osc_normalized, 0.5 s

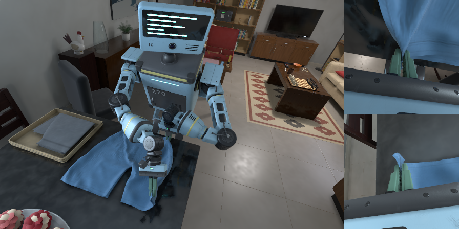R 663 156 885, 63 27 -73, 17 -96 -21, 3. L 275 93 835, -11 -1 -99, 2 -100 0, 6. Base. Camera 1036 297 1610, -77 -20 -60, -32 94 10

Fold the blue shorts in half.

[-0.020, -0.116, 0.316, 0.003, 0.006, -0.036, 0.95, 0.020, -0.091, 0.168, -0.043, -0.006, -0.003, 0.86, 0.000, 0.000, 0.000]
